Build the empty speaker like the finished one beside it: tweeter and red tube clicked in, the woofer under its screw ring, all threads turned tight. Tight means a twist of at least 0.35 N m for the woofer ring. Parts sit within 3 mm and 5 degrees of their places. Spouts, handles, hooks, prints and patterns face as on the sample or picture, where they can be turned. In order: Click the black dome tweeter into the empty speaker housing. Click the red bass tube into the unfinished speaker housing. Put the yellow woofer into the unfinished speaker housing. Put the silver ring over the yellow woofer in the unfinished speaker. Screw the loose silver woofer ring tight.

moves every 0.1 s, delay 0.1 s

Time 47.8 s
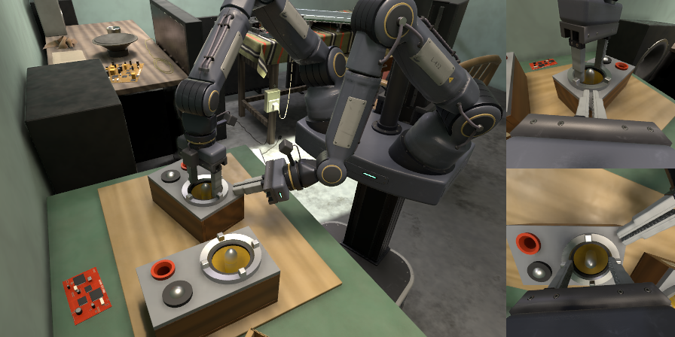C536 R471633409499600500570501429067e499533470 L489634409407535509510500600005e560538419

R502500501500554499500
R502500501500553499500
R502500501500553499500e508498492
R502500501499551499500
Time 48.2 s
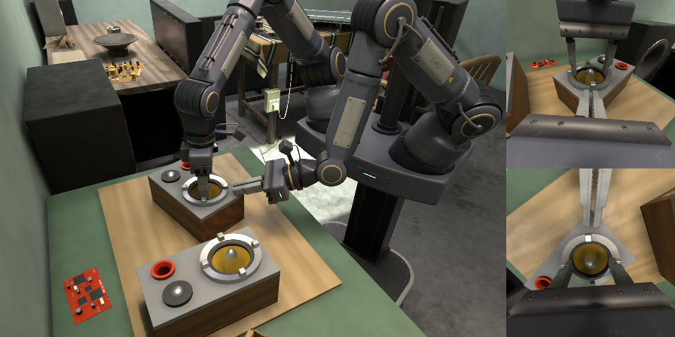C536 R471633409499600500497500400067e504530465 L489634409407535509510500600005e560538419

R501500500499542499500
R501500500499530500500
R501500500500521500500
R501500500500515500500
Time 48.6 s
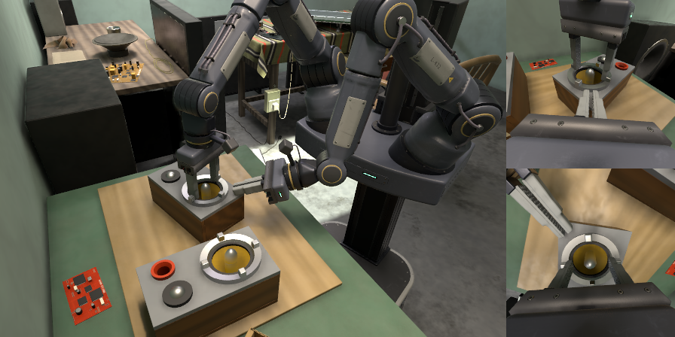C536 R471633409500600500443500418067e507530462 L489634409407535509510500600005e560538419

R501500500500508500500
hold
hold
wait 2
R501500500500509500500
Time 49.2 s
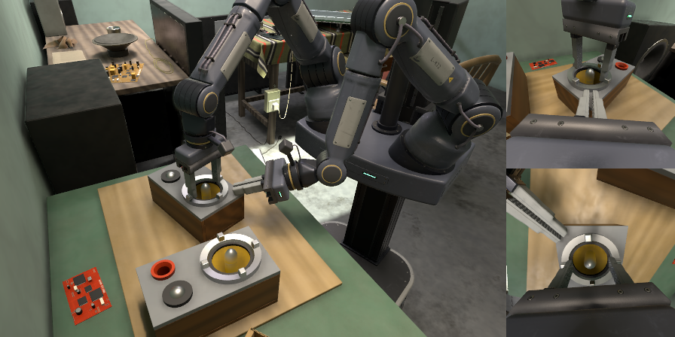C536 R471633409500600500435500424067e508529461 L489634409407535509510500600005e560538419

R501500500500519500500
R501500500500521500500
R501500500500516500500
R501500500500509500500
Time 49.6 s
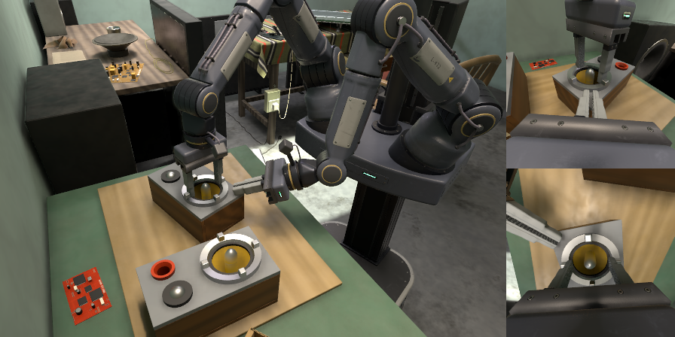C536 R471633409500600500421500439067e510529460 L489634409407535509510500600005e560538419

hold
hold
R501500500500508500500
R501500500500514500500
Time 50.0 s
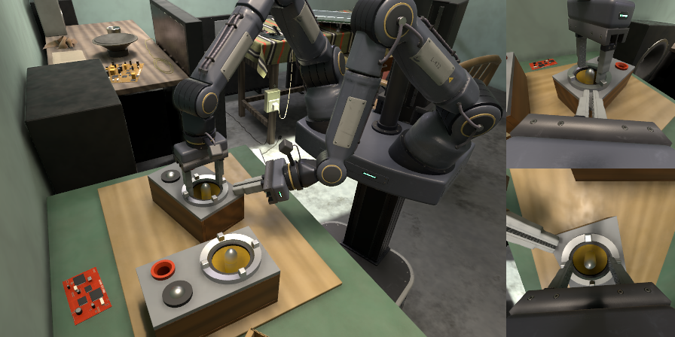C536 R471633409500600500416500446067e510529459 L489634409407535509510500600005e560538419

R501500500500511500500
hold
hold
R501500500500506500500
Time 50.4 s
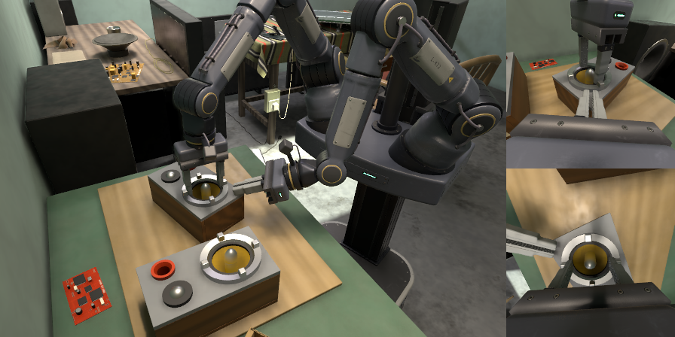C536 R471633409500600500409500458067e511529459 L489634409407535509510500600005e560538419

R501500500500510500500
R501500500500508500500
hold
R501500500500504500500
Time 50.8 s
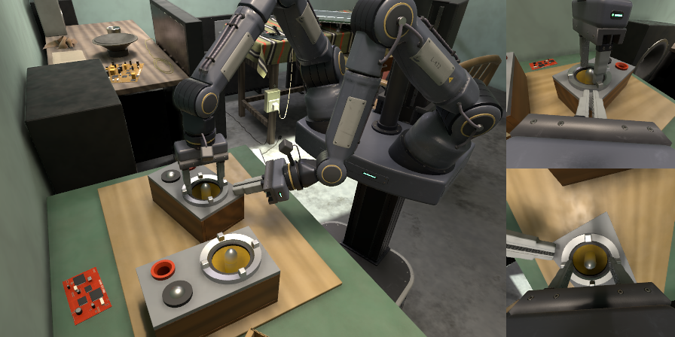C536 R471633409500600500407500464067e512529458 L489634409407535509510500600005e560538419

hold
hold
R501500500500503500490
hold
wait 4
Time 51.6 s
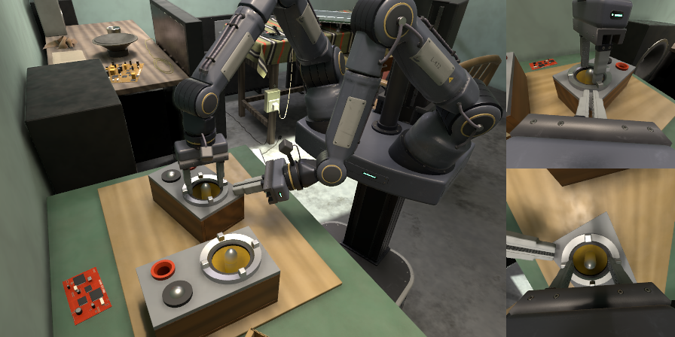C536 R471633409500600500406500466057e512529458 L489634409407535509510500600005e560538419

R500497500 L503506500
R501488500 L503497500
R501478501 L503485500500500497540
R501467505 L505468501500500499540e523474505
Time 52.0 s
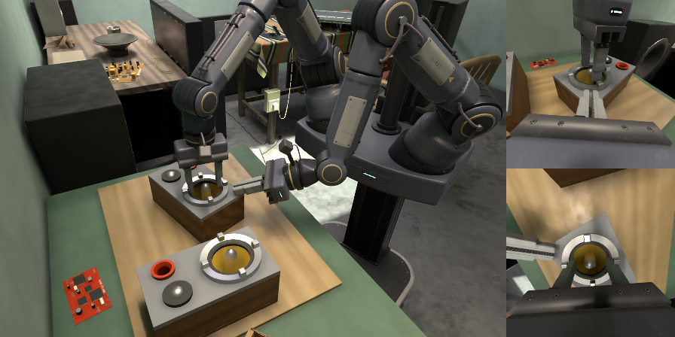C536 R471631409500600500406500467057e513528459 L489634409407536509510500600005e561537419

R502460511 L512460502500500500540e531467506
R502463523 L523463504500500500540
R502470533 L533470504500500500540
R502476538 L538476505500500500530
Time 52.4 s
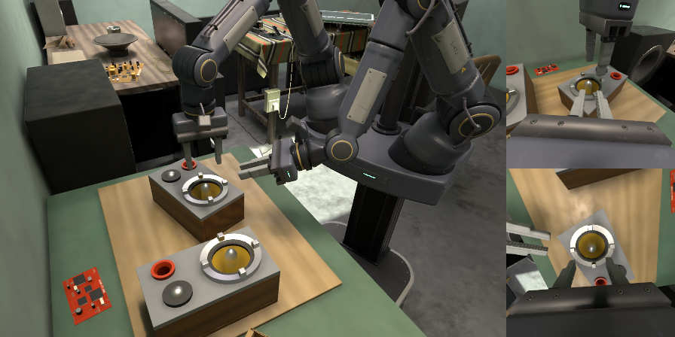C536 R471616414500600500406500467057e516521467 L494619409408537509509500600027e574525420

R502479537 L537479505
R502483530500500500500 L530483504
R502488521 L522488503
R501494511 L511494501
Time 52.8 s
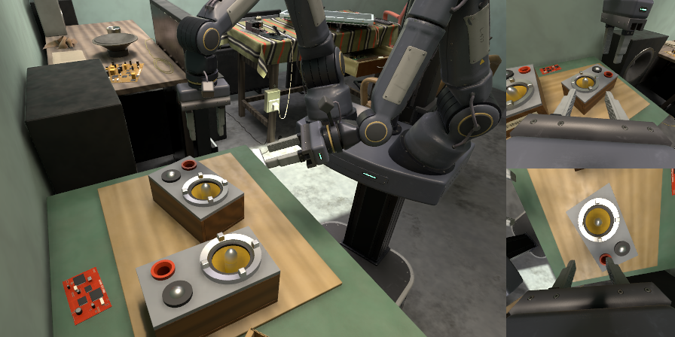C536 R472607430500600500406500467057e520514482 L509610411408537509509500600057e589515419

hold
L501500500
hold
hold
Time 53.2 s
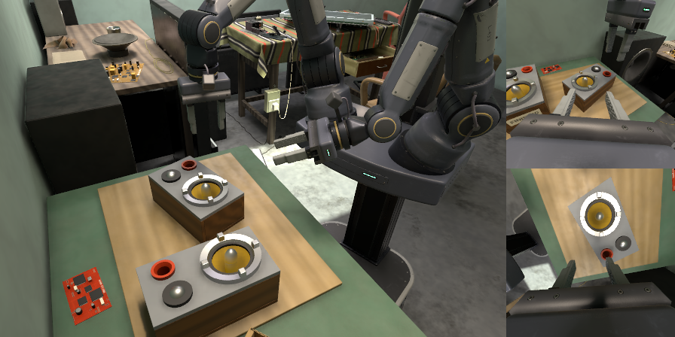C536 R472606432500600500406500467057e521514484 L512608411408537509509500600057e592514419

hold
hold
hold
hold
